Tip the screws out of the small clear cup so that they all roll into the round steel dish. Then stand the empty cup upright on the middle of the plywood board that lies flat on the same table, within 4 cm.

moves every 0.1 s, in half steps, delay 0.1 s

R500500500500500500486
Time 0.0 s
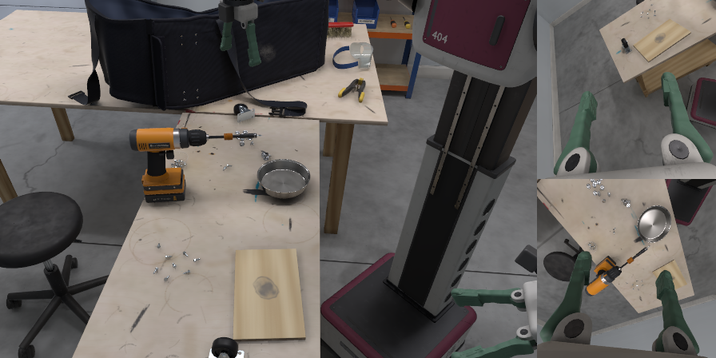C540 R478614508500600500564500423100e514541556 L560640341422559521533509594100e644612373

R489510503497500501500
R470526507492502504500
R452540514487502507500
R438552518486502510500
R431560520485504514500
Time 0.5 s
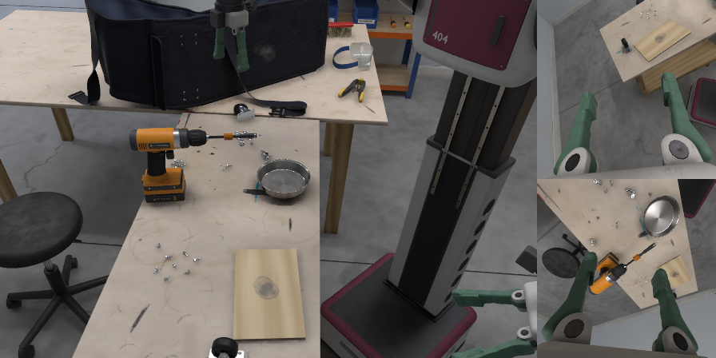C540 R468622511496600492563496423086e514559560 L560640341422559521533509594100e644612373

R431562520484504518500
R433564521485506522500
R435564521484506524500
R436564524486506525500
R436566524485508527500
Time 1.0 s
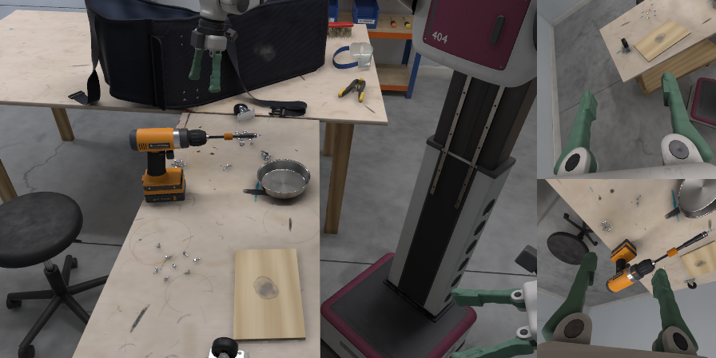C540 R452639516480595478561495421086e516579561 L560640341422559521533509594100e644612373

R438566523485508529500
R443564520487508529500
R453556517490508526500
R462544513493508523500
R476526509497506518500
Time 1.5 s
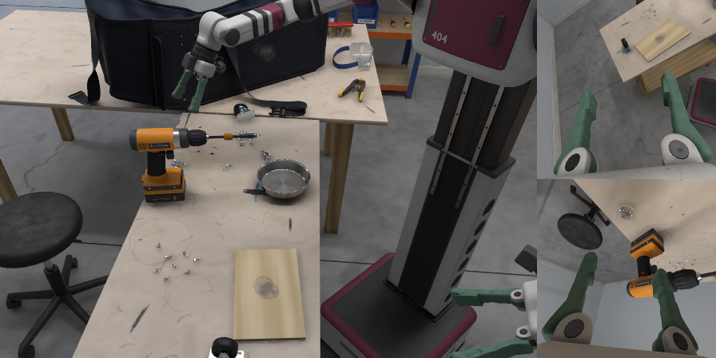C540 R437656522457585469556498417086e520598556 L560640341422559521533509594100e644612373

R491510503
hold
hold
R500500500500500500500
R500508500e498508499 L500508500e500508500
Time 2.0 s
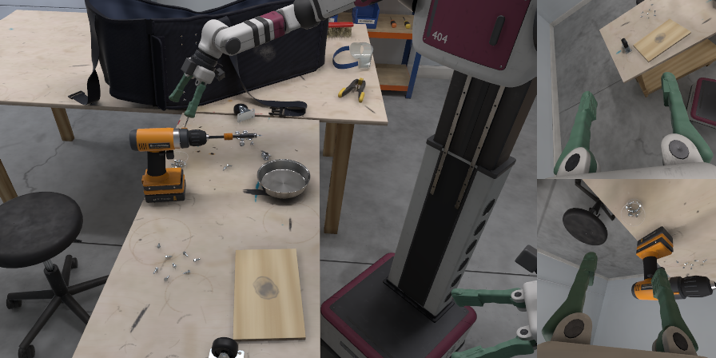C540 R435658522452582469554500416086e521602554 L560640341422559521533509594100e644612373

R498522499e500522500 L500522500e500522500
R498536499e500536500 L500536500e500536500
R500546500e501544498 L500546500e499544502
R500552500e501548496 L500552500e497546503
R500546500e501544498 L500546500e499544502
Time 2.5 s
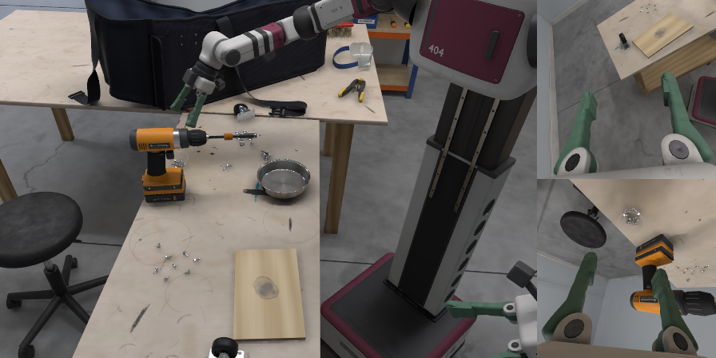C540 R435668522452582469554500416086e521609553 L560649341422559521533509594100e643619373

R500540500e500542500 L500542500e500542500
R500542500e500540500 L500542500e500542500
R500540500e500540500 L500540500e500540500
R500538500e499538502 L500538500e500538500
R500538500e499538502 L500538500e500538500
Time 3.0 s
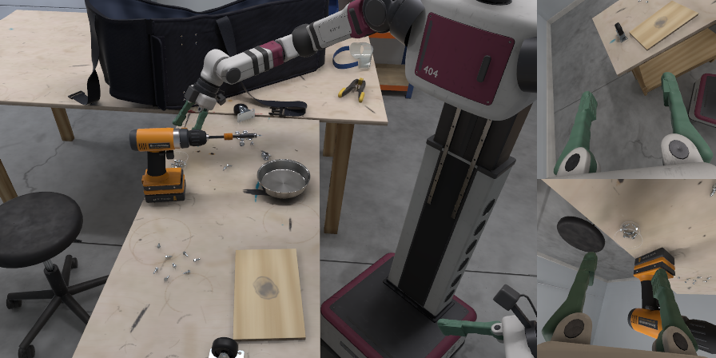C540 R435679522452582469554500416086e521622553 L560661341422559521533509594100e643631373

R502540501e500540500 L500540500e500540500
R500534500e501536504 L500534500e503538499
R500522500e500526508 L502522501e504530495
hold
L500500500
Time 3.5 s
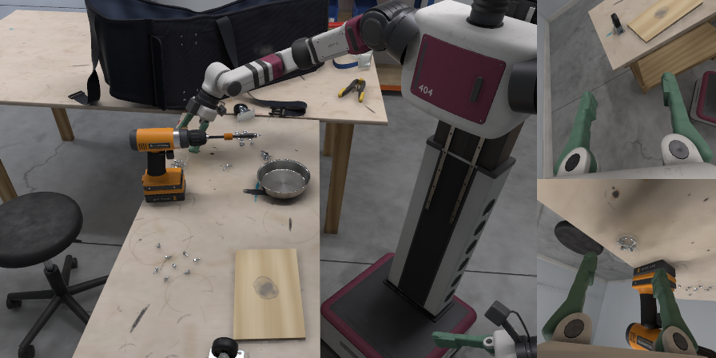C540 R435688522452582469554500416086e521631553 L560670341422559521533509594100e644641373

L500500500
hold
hold
R485522493
R473544485
R471550480
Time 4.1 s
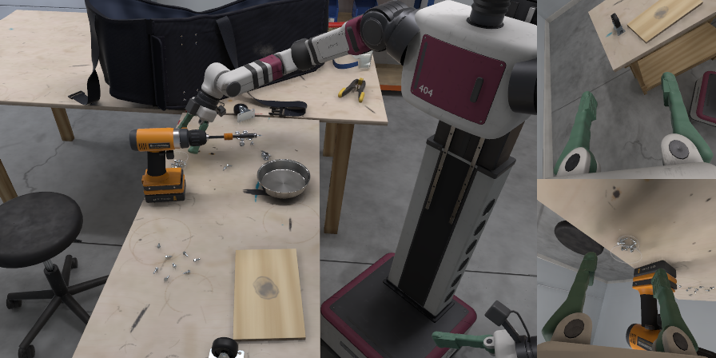C540 R433691521452582469554500416086e519635548 L561670341422559521533509594100e644641373

R474546481
R481536486
R488526490
R493514496
R496504499
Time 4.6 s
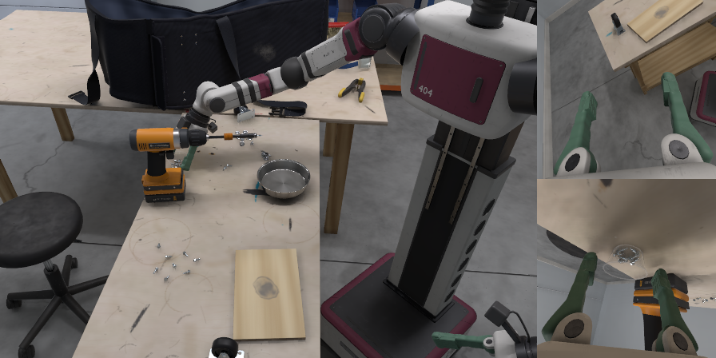C540 R428701517452582469555500416086e514639537 L560670341422559521533509594100e644641373

hold
R500500500500500500469
hold
hold
hold
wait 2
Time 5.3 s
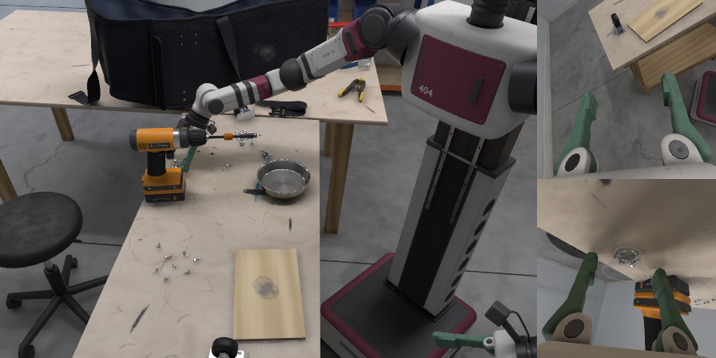C540 R427701517452582469555500416082e514639536 L560670341422559521533509594100e644641373

hold
hold
hold
hold
R500500500500500500496
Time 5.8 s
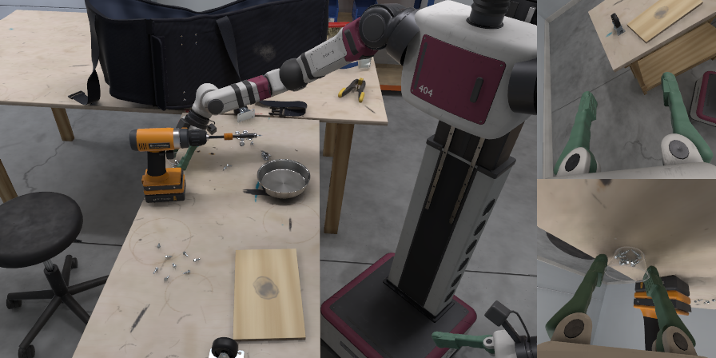C540 R427701517452582469554500416057e514639536 L560670341422559521533509594100e644641373

hold
hold
hold
hold
hold
R500486500
